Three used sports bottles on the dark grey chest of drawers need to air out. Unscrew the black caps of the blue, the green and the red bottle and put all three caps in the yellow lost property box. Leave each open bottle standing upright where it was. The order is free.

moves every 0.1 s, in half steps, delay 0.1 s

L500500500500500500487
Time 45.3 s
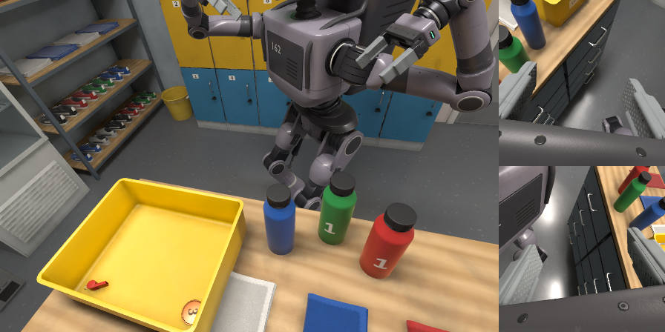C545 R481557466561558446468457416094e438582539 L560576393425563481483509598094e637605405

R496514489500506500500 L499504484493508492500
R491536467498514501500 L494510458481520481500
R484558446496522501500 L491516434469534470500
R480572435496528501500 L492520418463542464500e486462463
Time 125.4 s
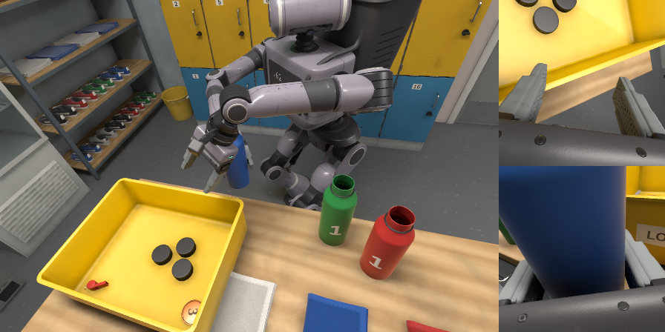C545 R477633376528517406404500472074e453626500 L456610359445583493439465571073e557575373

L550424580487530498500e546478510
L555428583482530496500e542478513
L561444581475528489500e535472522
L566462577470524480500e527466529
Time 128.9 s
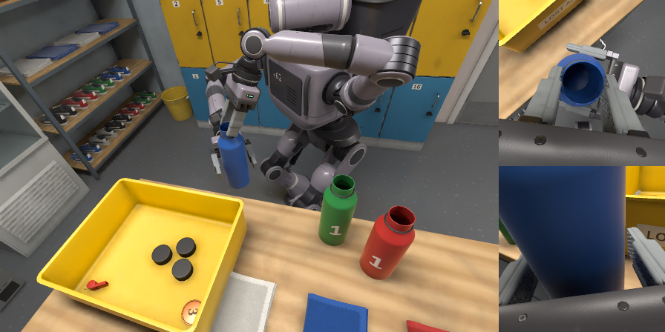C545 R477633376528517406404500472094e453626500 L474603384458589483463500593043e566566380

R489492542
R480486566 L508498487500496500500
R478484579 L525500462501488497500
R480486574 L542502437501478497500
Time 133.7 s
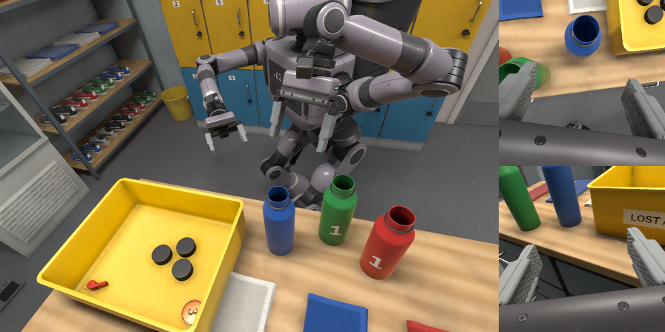C545 R471630397528517406404500471094e441618520 L512589349475589462418501557094e590573377

done
